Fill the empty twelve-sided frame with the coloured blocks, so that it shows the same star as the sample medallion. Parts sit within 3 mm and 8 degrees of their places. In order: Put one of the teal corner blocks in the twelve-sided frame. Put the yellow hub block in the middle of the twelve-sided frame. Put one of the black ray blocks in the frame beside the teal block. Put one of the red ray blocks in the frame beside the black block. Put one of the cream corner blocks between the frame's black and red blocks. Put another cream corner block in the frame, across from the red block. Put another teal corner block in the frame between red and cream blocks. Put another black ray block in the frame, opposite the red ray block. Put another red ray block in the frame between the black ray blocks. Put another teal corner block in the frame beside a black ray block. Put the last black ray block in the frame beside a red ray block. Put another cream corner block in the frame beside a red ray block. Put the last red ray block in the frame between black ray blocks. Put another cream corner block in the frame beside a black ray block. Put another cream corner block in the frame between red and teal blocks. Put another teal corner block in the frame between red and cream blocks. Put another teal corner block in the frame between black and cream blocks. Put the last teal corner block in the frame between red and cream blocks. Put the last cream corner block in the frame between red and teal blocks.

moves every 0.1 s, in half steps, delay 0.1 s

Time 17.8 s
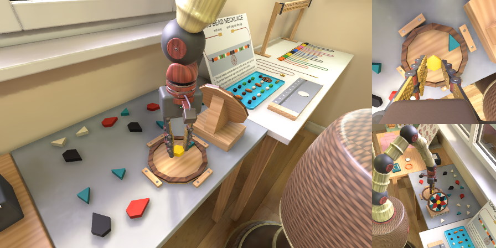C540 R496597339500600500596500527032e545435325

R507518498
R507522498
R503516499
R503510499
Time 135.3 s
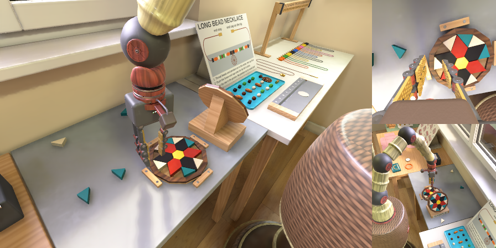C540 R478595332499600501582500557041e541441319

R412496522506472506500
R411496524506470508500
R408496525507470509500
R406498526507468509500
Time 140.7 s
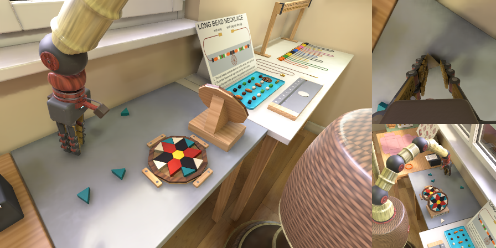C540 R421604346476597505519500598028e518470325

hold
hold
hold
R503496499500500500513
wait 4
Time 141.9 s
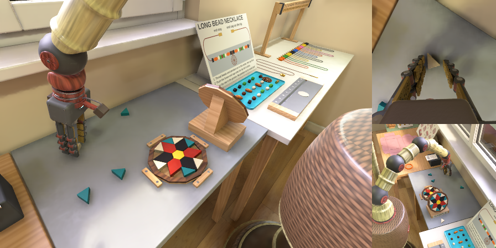C540 R421604346476597504519500598042e518470325

hold
R501494498498500493500
R500494500497500484500
R497494501495500477500
R498496499495500473500
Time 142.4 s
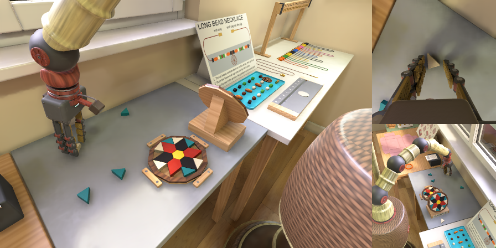C540 R421604346484599503519500598042e516472326

R498496499495500477500
R501496498497500484500
R503494499499500491500
hold
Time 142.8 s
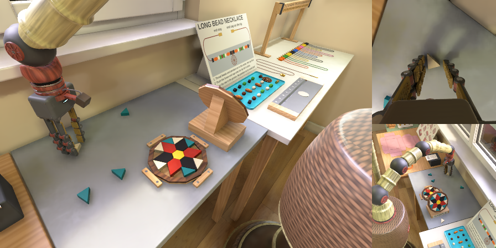C540 R420604346499600500519500598042e512481327

hold
hold
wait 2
R503496499
hold
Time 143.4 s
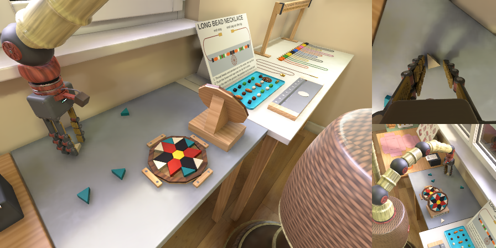C540 R420604346500600500519500598042e511483327

hold
R503496499500500500485
hold
hold
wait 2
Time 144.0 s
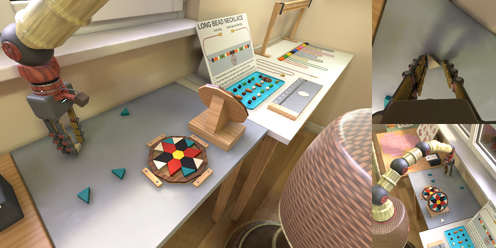C540 R420604346500600500519500598036e511483327

hold
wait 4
R504482499
R507470498
R519462494
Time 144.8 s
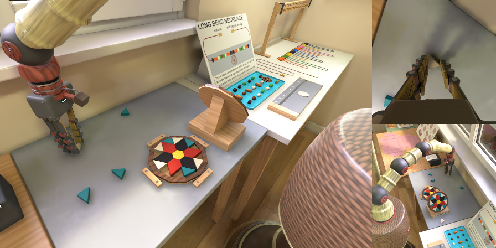C540 R420603346500600500519500598028e511482327

R536468489500498500500
R555472483500496500500
R576478478500494500500
R588486472500494500500
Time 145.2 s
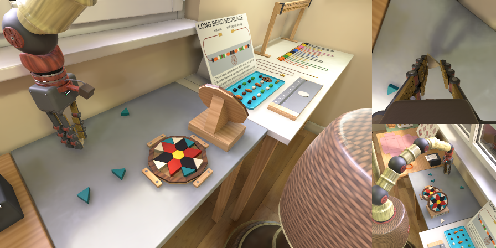C540 R427597344500600500517500599028e515471325

R595492470500494500500
R602498470499492497500
R604498469499492497500
R607498468501492498500
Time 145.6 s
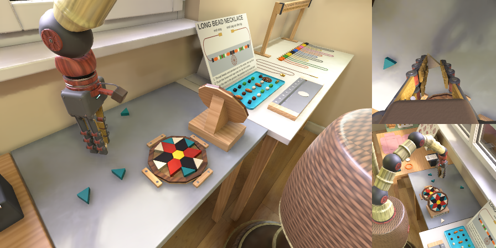C540 R447596339499600500512500599028e525456323

R609498469501492498500
R607498468499492497500
R604498469499494497500
R602498470501494498500
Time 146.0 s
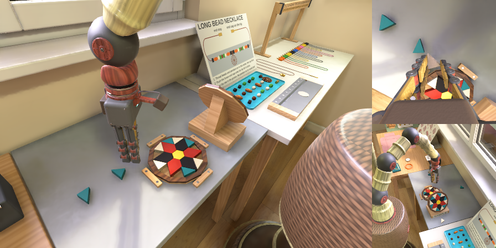C540 R469596332499600500506500600028e535445319

R599500471501492498500
R588500474499494497500
R576498478499494497500
R555498483
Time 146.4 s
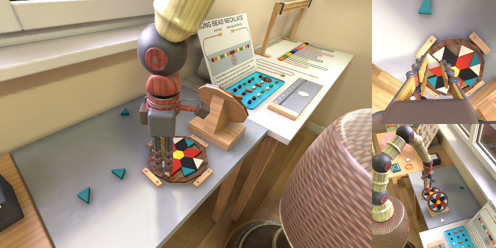C540 R490597326499600500501500600028e544437316

R536498487
R517496493500498500500
hold
hold
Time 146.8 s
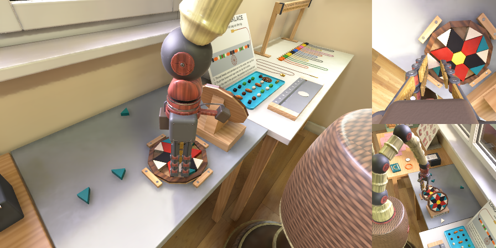C540 R498597324499600500499500600028e548435315

hold
R502506501
R504514501500498500500
R504514499
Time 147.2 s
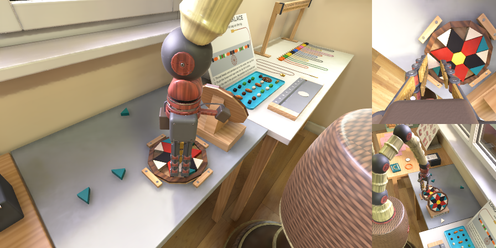C540 R498597324499600500499500600028e547435315

R502508501
R505504504
R506502506
R505502504
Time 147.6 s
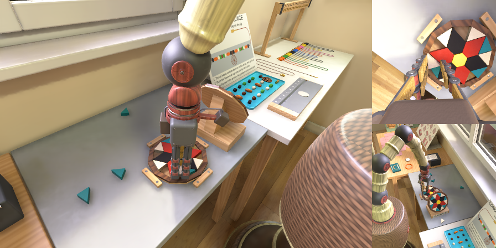C540 R498600324500600500498500600028e546437316

R504502501
hold
hold
hold
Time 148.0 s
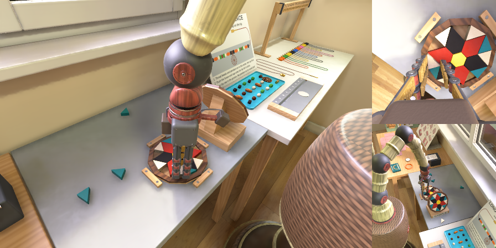C540 R499601325500600500498500600028e545438317

R503496499500500500505
hold
hold
hold
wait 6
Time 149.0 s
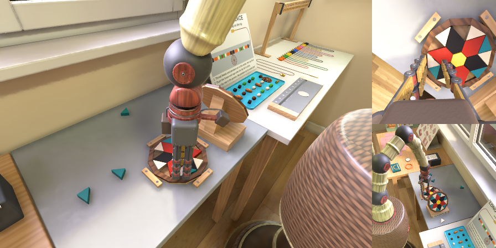C540 R499601325500600500498500600034e545438317

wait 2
R503486499500500500508
R499474497
R485468495500506500500
R470472489500510500500
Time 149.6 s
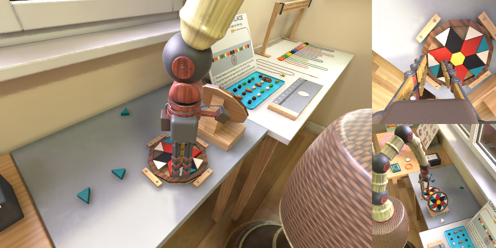C540 R498598325500600500498500600034e547436316

R447478483500514500500
R427486478500518500500
R413494476500522500500
R404498472499526502500
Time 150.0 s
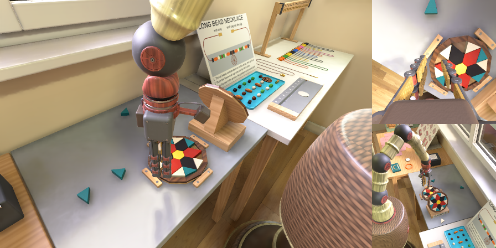C540 R485595321500600500510500599034e544437314

R399498473499528502500
R398498470499526502500
R398498470499526502500
R402498472499526502500
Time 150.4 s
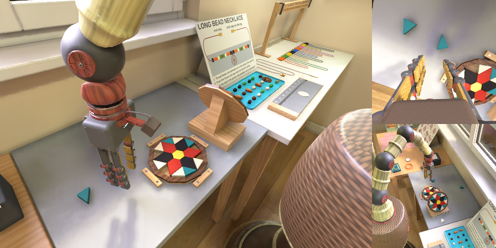C540 R463595315501600500530500595042e533445310

R411498475499524502500
R425498478499520502500
R448498484499516502500
R470496489499512504500
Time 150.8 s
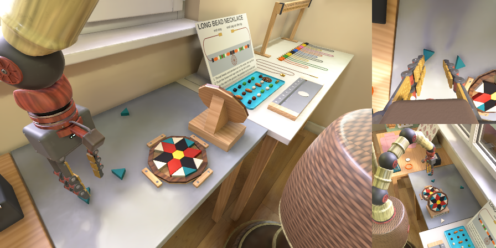C540 R444596310501600500545499589042e524455307

R489496496
R498496499501502503500
hold
hold
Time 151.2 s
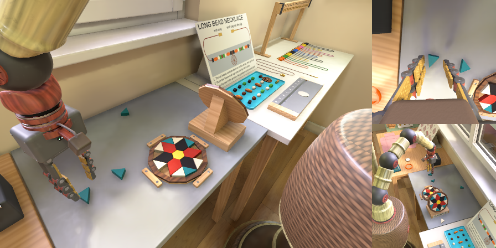C540 R442596309500600500549500587042e522457307

R503508499
R503518499
R503528499
R503528499
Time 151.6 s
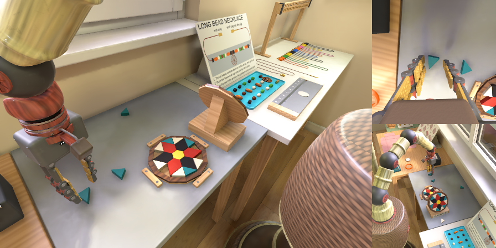C540 R441599309500600500549500587042e521459307

R503520499
R503510499
R503502499
hold
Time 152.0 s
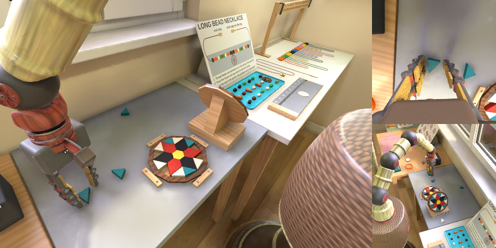C540 R441604309500600500549500587042e520462307

hold
R503496499500500500485
hold
hold
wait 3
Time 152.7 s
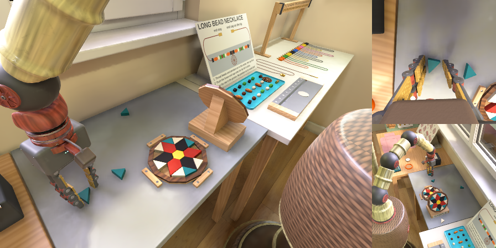C540 R441604309500600500549500587036e519463307

hold
hold
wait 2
R502482501
R506470502
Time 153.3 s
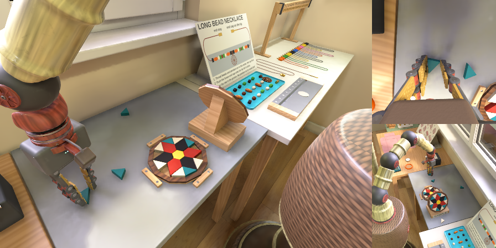C540 R441604309500600500549500587028e519463307

R518462504
R536464511
R560470521
R583484529
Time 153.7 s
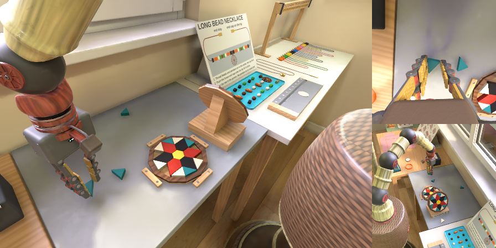C540 R446596311499600500549500587028e523456307

R597494532
R602498534
R606500537
R604500537
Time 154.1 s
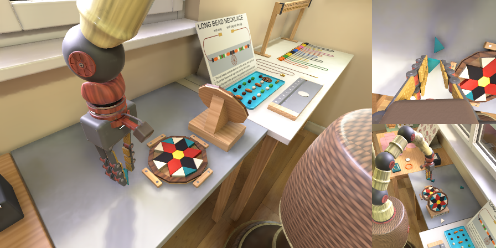C540 R467596318499600500549500587028e533446311

R592500533
R578500526
R555498517
R536498511
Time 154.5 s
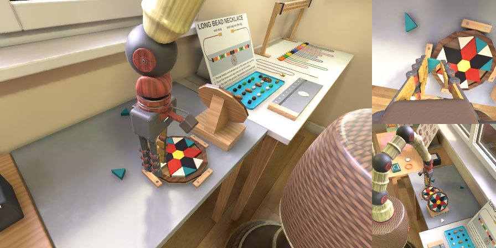C540 R485597325499600500549501587028e542439316

hold
R506498500
hold
hold
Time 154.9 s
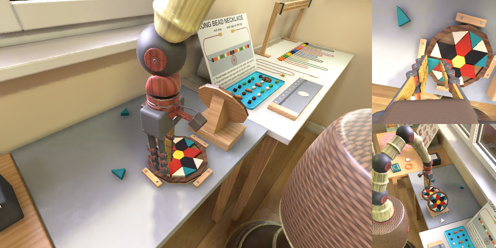C540 R488597326500600500549500587028e543438317

R504504501500502500500
R504512501
R504512501
R502506501
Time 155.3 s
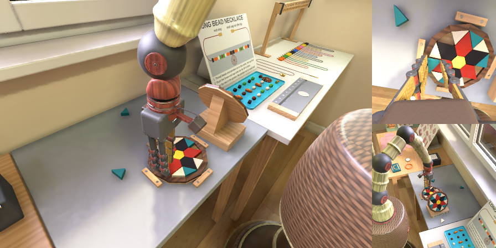C540 R488599326500600500550500587028e542439317

R503502503
R504502506
R505502504
R502502501500498500500
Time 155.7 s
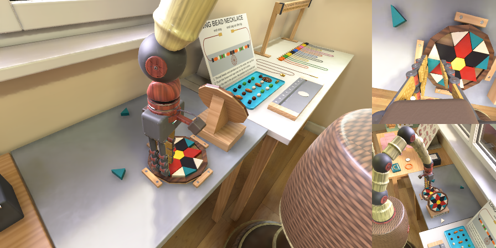C540 R488600327500600500550500587028e542441318

hold
R503498499
hold
hold
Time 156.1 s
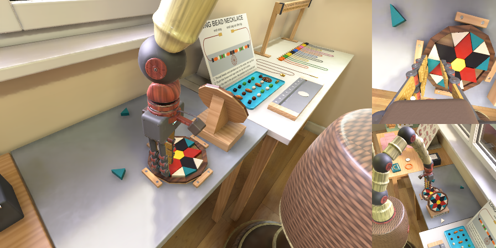C540 R488601327500600500549500587028e541441318

R503496499500500500505
hold
hold
hold
hold
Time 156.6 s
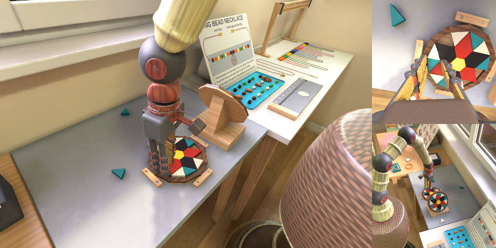C540 R488601327500600500549500587034e541441318

hold
R502486501499500502505
R500474500
R488468498502502501500
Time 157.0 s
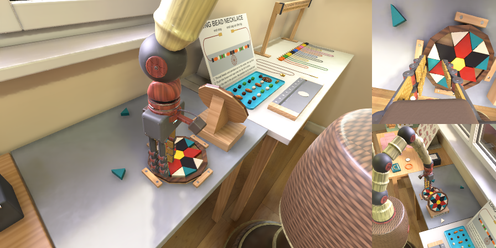C540 R488599328500600500549501587039e542441318

R474470495500504500500
R451480493500506500500
R434490494500508500500
R422496493500508500500
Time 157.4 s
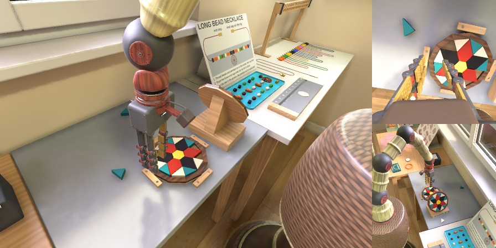C540 R480595327500600500552500585039e542439317

R420498493500508500500
R426498493500508500500
R439500493499508502500
R458500494
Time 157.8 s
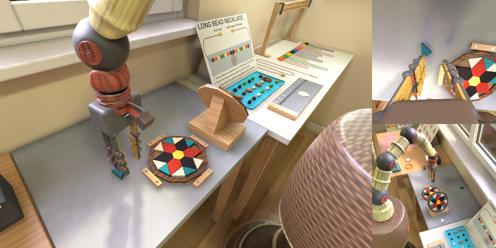C540 R464595325501600500557499582039e533446316

R476498496501504503500
R490494499
hold
hold
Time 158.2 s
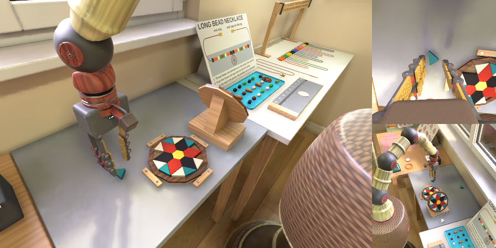C540 R458595325500600500559500581039e530449315

R503498499
hold
hold
R503508499
R504520499
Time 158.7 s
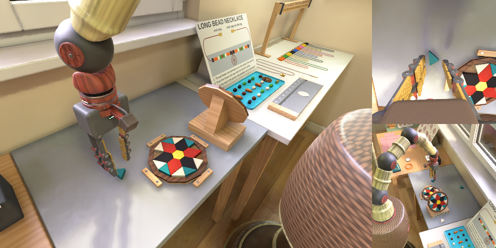C540 R458596325500600500559500581039e530449315

R504528499
R501526498
R503522499
R503514499
